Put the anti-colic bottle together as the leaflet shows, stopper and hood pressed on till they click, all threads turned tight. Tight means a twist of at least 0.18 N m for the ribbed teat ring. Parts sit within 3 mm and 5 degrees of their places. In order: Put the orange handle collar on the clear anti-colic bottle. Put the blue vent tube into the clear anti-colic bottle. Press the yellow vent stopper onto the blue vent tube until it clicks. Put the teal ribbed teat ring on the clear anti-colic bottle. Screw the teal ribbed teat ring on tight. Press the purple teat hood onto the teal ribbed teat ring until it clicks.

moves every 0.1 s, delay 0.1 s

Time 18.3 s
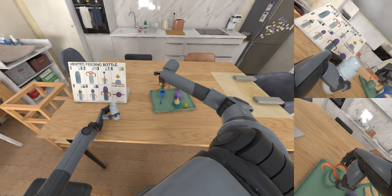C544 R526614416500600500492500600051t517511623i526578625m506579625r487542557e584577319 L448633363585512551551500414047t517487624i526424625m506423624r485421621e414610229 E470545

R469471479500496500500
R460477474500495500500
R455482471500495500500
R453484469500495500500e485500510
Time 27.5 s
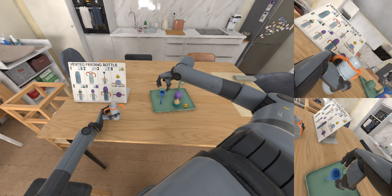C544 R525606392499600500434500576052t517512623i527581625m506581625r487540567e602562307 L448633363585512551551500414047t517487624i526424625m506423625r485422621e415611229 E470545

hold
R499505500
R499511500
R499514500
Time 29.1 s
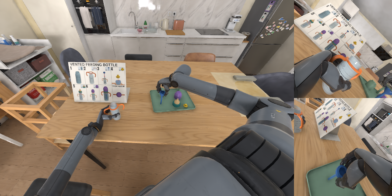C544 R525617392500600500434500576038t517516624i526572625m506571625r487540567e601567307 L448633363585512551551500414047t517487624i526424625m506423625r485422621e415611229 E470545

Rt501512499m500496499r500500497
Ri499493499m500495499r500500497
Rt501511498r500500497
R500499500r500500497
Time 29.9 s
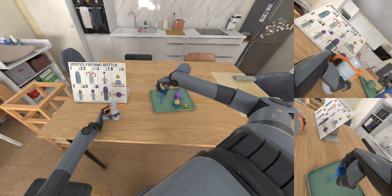C544 R523614392500600500434500575036t517519623i526571625m506571625r487540560e601566308 L448633363585512551551500414047t517487624i526424625m506423625r485422621e415611229 E470545

R463471487
R455470483500498500500r500501499
R451470481499498500500
R450469481499498500500
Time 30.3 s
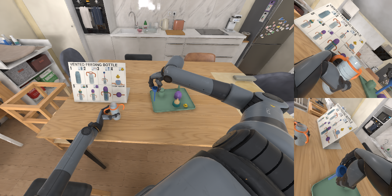C544 R508602386500600500433500574035t516519623i526571625m506571625r487542557e596565314 L448633363585512551551500414047t517487624i526424625m506423625r485422621e415611229 E470545

R449471481500498500500
R448473481500497500500
R446477480
R445481479499498501500
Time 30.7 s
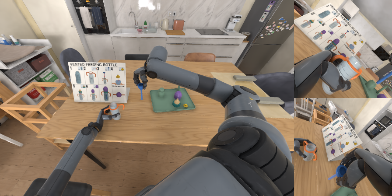C544 R486589377500600499430501572035t516519623i526571625m506571625r487542557e583567325 L448633363585512551551500414047t517487624i526424625m506423625r485422621e415611229 E470545

R444484478499497501500
R445486478
R449489480500498500500
R455492483
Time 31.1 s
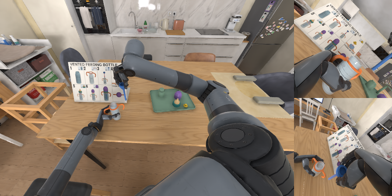C544 R462582368500600498428501570035t516519623i526571625m506571625r487542557e562568335 L448633363585512551551500414047t517487624i526424625m506423625r485422621e415611229 E470545

R466496487500498501500
R479500491
R491501496
R498500499
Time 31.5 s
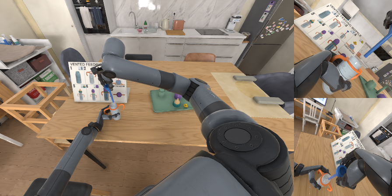C544 R447580362500600498427501568035t516519623i526571625m506571625r487542557e548568338 L448633363585512551551500414047t517487624i526424625m506423625r485422621e415611229 E470545

hold
hold
hold
R500505500
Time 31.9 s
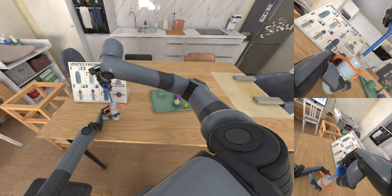C544 R446580362500600498427501568035t516519623i526571625m506571625r487542557e547568338 L448633363585512551551500414047t517487624i526424625m506423625r485422621e415611229 E470545

R500511500t502511498r500501499
R501517500
R500522500
R500528500e506509496
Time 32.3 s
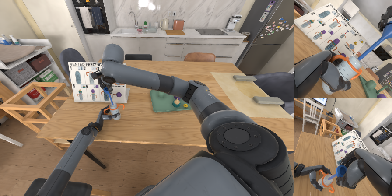C544 R446586362499600498427501568035t517519623i526571625m506571625r486543556e548570337 L448633363585512551551500414047t517487624i526424625m506423625r485422621e415611229 E470545

R500530500e507510495
R501532500e506512494
R500531499e505513494
R500528499e504511495
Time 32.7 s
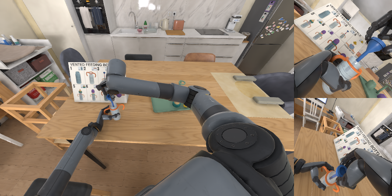C544 R446600362500600498426501568035t517519623i526571625m506571625r486543556e551575335 L448633363585512551551500414047t517487624i526424625m506423625r485422621e415611229 E470545

R500523500
R500517500
R500512500
hold
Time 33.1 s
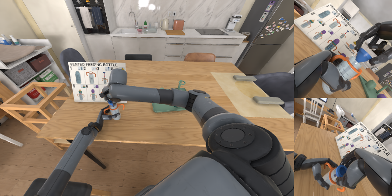C544 R446609362500600498426501568035t517519623i526571625m506571625r486543556e552579333 L448633363585512551551500414047t517487624i526424625m506423625r485422621e415611229 E470545

R500501500
Lt500483498m500505499r500502500
hold
hold
R501500500
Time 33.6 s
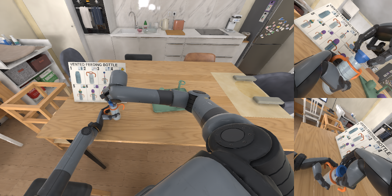C544 R446609362499600498426501568035t517519623i526571625m506571625r486543556e552579332 L448633363585512551551500414047t517487624i526424625m506423625r485421621e415611229 E470545

R501501501
R500503501
R500504501
R500505501
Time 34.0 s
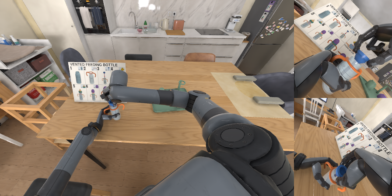C544 R446610362499600498427501568035t517519623i526571625m506571625r486543556e552579332 L448633363585512551551500414047t517487624i526424625m506423625r485421621e415611229 E470545

R500505500
R500505500
R500505500
R500505500
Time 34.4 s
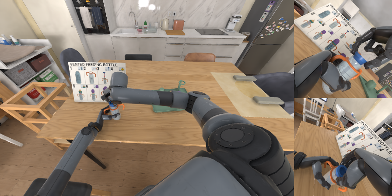C544 R446612362500600498427501568035t517519623i526571625m506571625r486543556e552580332 L448633363585512551551500414047t517487624i526424625m506423625r485421621e415611229 E470545

R500505500
R500504500
R500505500
R500505500
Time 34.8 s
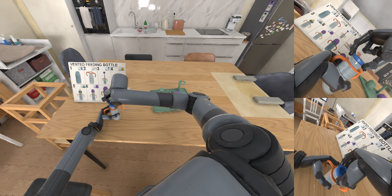C544 R446614362499600498426501568035t517519623i526571625m506571625r486543556e553581331 L448633363585512551551500414047t517487624i526424625m506423625r485421621e415611229 E470545

R500500500
hold
hold
hold
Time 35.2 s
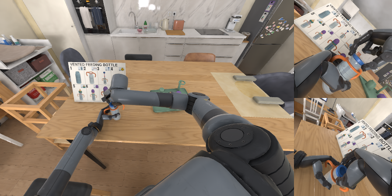C544 R446614362499600498427501568036t517519623i526571625m506571625r486543556e553581331 L448633363585512551551500414047t516487624i526424625m506423625r485421621e415611229 E470545

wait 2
Rt500509499m500496499
R500501500t500504500i500497500m500498500 Lt502483498r500502500
Rt500499500i500501500m500501500
hold
Rt500499500i500502500m500502500
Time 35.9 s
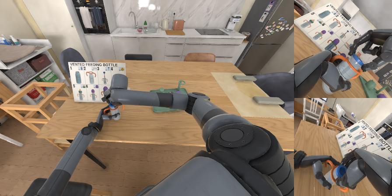C544 R446614362499600498427501568037t517518624i526572625m506571625r486543556e552581331 L448633363585512551551500414047t517487624i526424625m506423625r485421621e415611229 E470545

R500501500t500498500i500502500m500502500
Rt500496500i500505500m500505500r500500501
Rt500494500i501508500m500507500r500499505
Rt500496500r500497506
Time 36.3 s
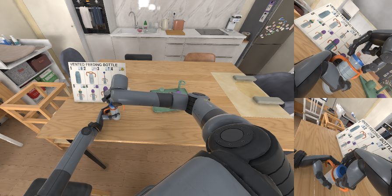C544 R446615362500600498427501568043t517515624i526575625m506575625r486543556e553581331 L448633363585512551551500414047t517487624i526424625m506423625r485421621e415611229 E470545

Rt500499500i500503500r500498507
R501499500t500501500r500499505
R505494501500502500500i500500499r500500504
R511489502500505500500t500503500i500497499m500497499
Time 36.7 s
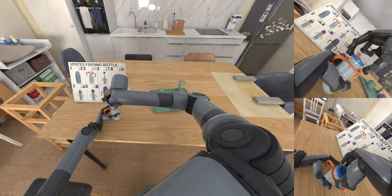C544 R446615362499600498426501568052t517512623i527581625m506580625r487541564e553581331 L448633363585512551551500414047t517487624i526424625m506423625r485421621e415611229 E470545

R523488504500510500500t500509500i499492500m500492500
R536489507500516500500t500512500i499488500m500489500
R547493508500521499500t500501500i500499500m500499500
R555497510500524499500t500505499i500498499m500498499r500500499
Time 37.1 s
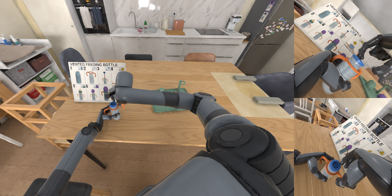C544 R456610364499600498438501578037t517520624i526573625m506573625r487541566e560580330 L448633363585512551551500414047t517487624i526424625m506423625r485421621e415611229 E470545

R559498511500526499500t500509498i500496499m500496498r500500497
R560498511500526499500t500503500i500496500m500495500r500500501e537492486
R560499511500526499500t500501501i500497501e535489485
R560499511500526499500t500500501i500500501m500501501r500500502e531489484
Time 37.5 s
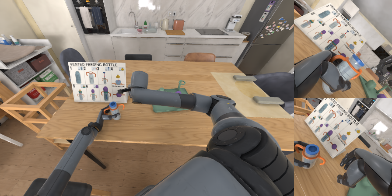C544 R481609369498600499471501596026t517526622i526569624m506569623r487541565e576579324 L448633363585512551551500414047t517487624i526424625m506423625r485421621e415611229 E470545

R560500511500526499500t500499500i500499500m500500501e530490482
R560502511500527499500t500501500e527490482
R560505511500527498500t500500501m500499500e525490482
R560509510500526498500t500501500
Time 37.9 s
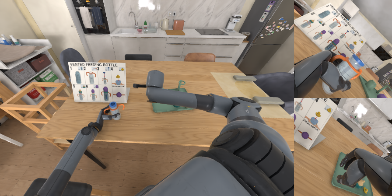C544 R507609374498600499511501599027t517525623i525569625m506569625r487541567e590574316 L448633363585512551551500414047t517487624i526424625m506423625r485421621e415611229 E470545

R559511510500526499500
R559512511500526499500
R559513511500526499500t500499500
R559513511500526499500e511497486
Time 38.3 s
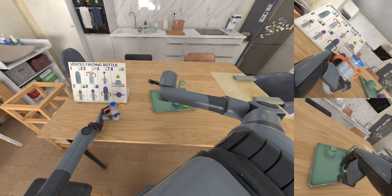C544 R533613378499600500548501588026t517526623i525568625m506568625r487541567e599571308 L448633363585512551551500414047t517487624i526424625m506423625r485421621e415611229 E470545

R559514510499526498500e510496488
R558514510500525498500
R550519508500522499500
R540524506500518499500
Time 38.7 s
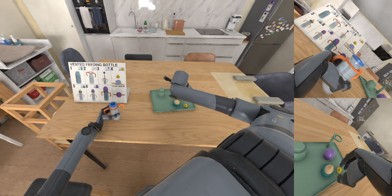C544 R558619383499600500578500563026t517525624i525568625m506568625r487541567e603571302 L448633363585512551551500414047t517487624i526424625m506423625r485421621e415611229 E470545

R527527504500512499500
R515527502500507499500
R506517501
R501506500
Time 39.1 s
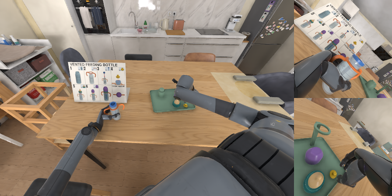C544 R571630386500600500589500546026t517525624i525568625m506568625r487541567e602575300 L448633363585512551551500414047t517487624i526424625m506423625r485421621e415611229 E470545

hold
hold
hold
R500506502
